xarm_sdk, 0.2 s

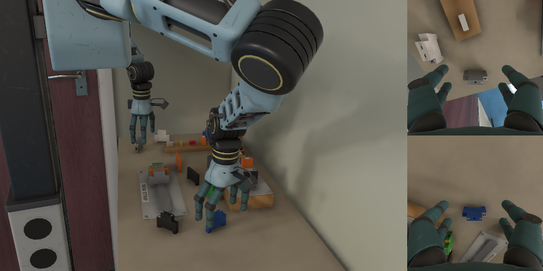R 292 -203 64, 0 0 -100, -94 -33 0, 91, tips 19 -53 131, 19 54 131, -19 54 131, -19 -54 131. L 212 308 63, 0 0 -100, -47 -88 0, 91, tips 19 54 131, 19 -54 131, -19 -53 131, -19 53 131. Base. Camera -5 -832 542, 34 86 -39, 94 -35 3
right.set_servo_cartesian([291.8, -203.3, 63.7, 179.8, 0.2, -70.6])
right.set_gripper_position(693)
right.move_thumb(18.6, -53.5, 131.3)
right.move_index(18.6, 53.8, 131.2)
right.move_middle(-18.6, 54.3, 131.0)
right.move_ring(-18.6, -53.5, 131.2)
left.set_servo_cartesian([212.3, 308.0, 63.4, 179.8, 0.1, -28.3])
left.set_gripper_position(696)
left.move_thumb(18.5, 53.9, 131.1)
left.move_index(18.6, -53.7, 131.0)
left.move_middle(-18.6, -53.4, 131.5)
left.move_ring(-18.6, 53.3, 131.5)
base.move(0.0, 0.0, 0.0)

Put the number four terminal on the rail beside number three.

right.set_servo_cartesian([291.6, -203.3, 63.6, 179.8, 0.2, -70.6])
right.set_gripper_position(691)
right.move_thumb(18.6, -53.2, 131.2)
right.move_index(18.6, 53.3, 131.4)
right.move_middle(-18.6, 54.2, 131.3)
right.move_ring(-18.6, -53.5, 131.1)
left.set_servo_cartesian([212.1, 308.2, 62.0, 179.8, 0.1, -28.4])
left.set_gripper_position(647)
left.move_thumb(18.5, 47.9, 131.1)
left.move_index(18.6, -47.7, 131.0)
left.move_middle(-18.6, -48.4, 131.5)
left.move_ring(-18.6, 48.3, 131.5)
base.move(0.1, 0.0, 0.0)
